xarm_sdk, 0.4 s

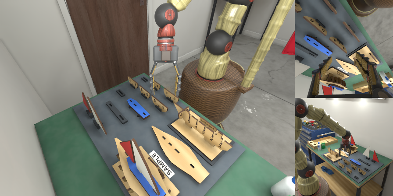R 455 105 926, 22 33 -92, -83 56 0, 85. Base. Camera 765 501 1361, -36 -63 -69, -85 52 -4
arm.set_servo_cartesian([455.1, 105.0, 925.8, 179.7, 23.4, -124.2])
arm.set_gripper_position(547)
base.move(0.0, 0.0, 0.0)

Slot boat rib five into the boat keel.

arm.set_servo_cartesian([469.5, 38.4, 925.3, 179.9, 23.5, -150.1])
base.move(-0.1, 0.1, 0.0)
